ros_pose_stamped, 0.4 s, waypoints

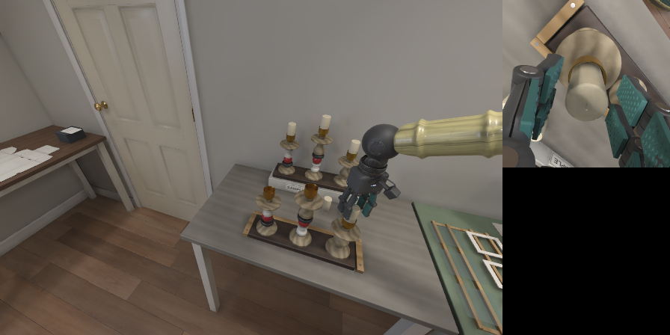R 635 -187 230, 0 0 -100, -40 92 0, 52. Base. Camera 136 20 695, 79 19 -58, 23 -97 0
pose: {position: {x: 0.6347, y: -0.1867, z: 0.2305}, orientation: {x: -0.204, y: 0.979, z: 0.000, w: 0.002}}
gripper: {position: 0.0523}
base: {forward: 0.0000, left: 0.0000, turn_left: 0.000}

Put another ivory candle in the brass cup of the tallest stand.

pose: {position: {x: 0.6346, y: -0.1866, z: 0.2451}, orientation: {x: -0.204, y: 0.979, z: 0.000, w: 0.002}}
